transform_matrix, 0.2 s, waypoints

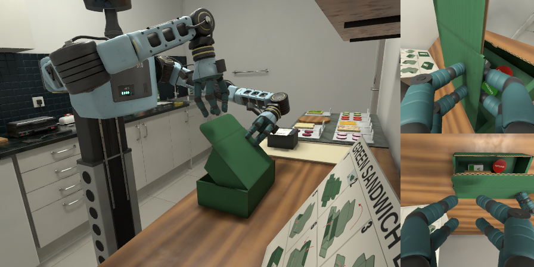R 494 -73 1138, 18 0 -98, 0 100 0, 23, tips 19 -20 131, 19 20 131, -19 20 131, -19 -21 131. L 538 84 1009, -20 -88 -43, -64 44 -62, 2, tips 19 10 128, 19 -9 128, -19 -5 128, -19 12 129. Base. Camera 808 -658 1247, -51 82 -25, 85 52 -6
right matrix: -0.984 0.002 0.177 0.494 0.001 1.000 -0.003 -0.073 -0.177 -0.003 -0.984 1.138; gripper: 0.023; thumb: 0.019 -0.020 0.131; index: 0.019 0.020 0.131; middle: -0.019 0.020 0.131; ring: -0.019 -0.021 0.131
left matrix: -0.738 -0.645 -0.198 0.538 -0.152 0.444 -0.883 0.084 0.657 -0.622 -0.426 1.009; gripper: 0.002; thumb: 0.019 0.010 0.128; index: 0.019 -0.009 0.128; middle: -0.019 -0.005 0.128; ring: -0.019 0.012 0.129
base: 0.000 0.000 0.000

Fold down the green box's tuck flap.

right matrix: -0.984 0.007 0.176 0.467 0.007 1.000 -0.002 0.000 -0.176 -0.001 -0.984 1.119; index: 0.019 0.020 0.132; middle: -0.019 0.021 0.131
left matrix: -0.739 -0.643 -0.200 0.538 -0.152 0.449 -0.880 0.084 0.656 -0.621 -0.430 1.008; gripper: 0.000; thumb: 0.019 -0.010 0.116; index: 0.019 0.025 0.104; middle: -0.019 0.028 0.102; ring: -0.019 -0.023 0.103
